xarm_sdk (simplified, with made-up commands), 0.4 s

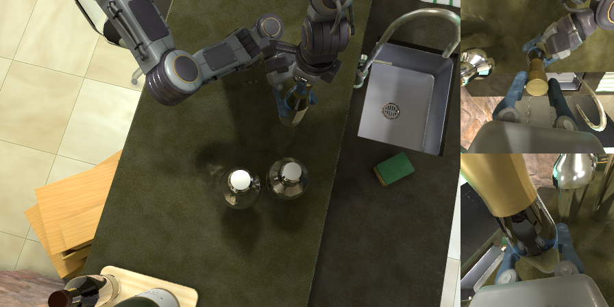R 335 96 138, 92 17 -36, 19 -98 1, 58. L 329 95 275, -1 0 -100, -71 71 1, 32. Base. Camera 615 -120 1053, -22 4 -97, 25 97 -1
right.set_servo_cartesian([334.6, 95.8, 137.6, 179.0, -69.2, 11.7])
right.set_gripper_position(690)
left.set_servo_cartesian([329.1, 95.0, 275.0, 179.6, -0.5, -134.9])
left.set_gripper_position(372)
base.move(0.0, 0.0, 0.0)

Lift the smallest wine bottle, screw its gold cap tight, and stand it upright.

right.set_servo_cartesian([333.4, 96.0, 138.3, 179.9, -69.7, 18.8])
right.set_gripper_position(580)
left.set_servo_cartesian([330.5, 94.3, 274.5, 180.0, -0.1, -193.2])
left.set_gripper_position(5)
base.move(0.0, 0.1, 0.0)
